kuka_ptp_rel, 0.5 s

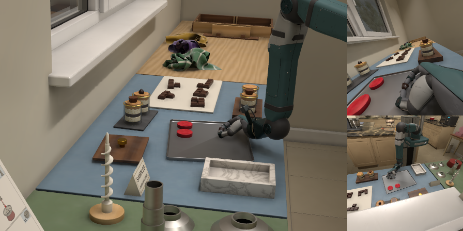R joints 59 73 107 -69 68, 393 -486 786, 82 -28 -50, -29 -95 5, 8, tips 18 30 106, 18 62 108, 6 44 67. Torso joints 681. Camera 643 1232 1439, -6 -94 -33, -100 5 4

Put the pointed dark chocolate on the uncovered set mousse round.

GRIP(23.6)
SET_thumb({thumb_x -1.2, thumb_y -9.2, thumb_z 0.7})
SET_index({index_x -1.2, index_y 8.2, index_z -0.5})
SET_middle({middle_x -0.3, middle_y 0.4, middle_z 6.2})
